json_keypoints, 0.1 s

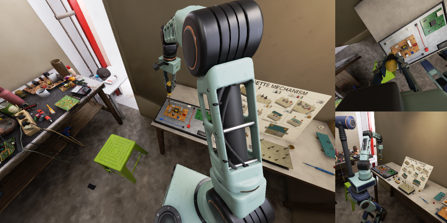R 489 348 1004, 3 -1 -100, -28 -96 0, 31. Base. Camera -11 162 1462, 56 22 -80, 37 -93 0
{"arm": {"points": [484.9, 348.5, 1123.9, 495.8, 372.3, 1004.0, 481.5, 323.0, 1003.9]}, "base": [0.0, 0.0, 0.000]}

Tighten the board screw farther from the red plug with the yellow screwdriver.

{"arm": {"points": [486.5, 348.4, 1120.9, 504.4, 361.0, 1001.0, 474.3, 330.6, 1000.9]}, "base": [0.0, 0.2, 0.000]}
